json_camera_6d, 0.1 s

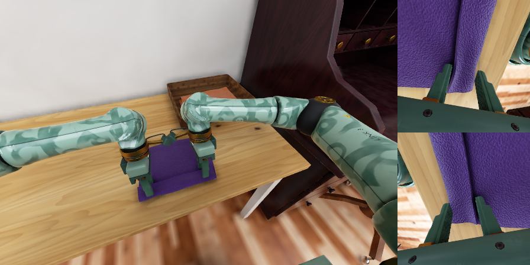R 15 123 479, 9 88 46, -29 -42 86, 37. L -152 165 439, 10 88 47, 28 43 -86, 37. Base. Head -14 46. Camera 1239, 0 -70 -72
{"right": {"position": [0.015, 0.123, 0.479], "rotation": [-0.952, 0.211, -0.223, -0.294, -0.422, 0.857], "gripper": 0.037}, "left": {"position": [-0.152, 0.165, 0.439], "rotation": [0.954, -0.219, 0.205, 0.283, 0.428, -0.859], "gripper": 0.037}, "base": [0.000, 0.000, 0.000], "head": [-0.250, 0.799]}

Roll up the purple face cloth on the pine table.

{"right": {"position": [0.012, 0.118, 0.483], "rotation": [-0.951, 0.209, -0.227, -0.304, -0.509, 0.806], "gripper": 0.040}, "left": {"position": [-0.154, 0.160, 0.443], "rotation": [0.954, -0.221, 0.202, 0.290, 0.513, -0.808], "gripper": 0.040}, "base": [0.000, 0.000, 0.000], "head": [-0.248, 0.799]}
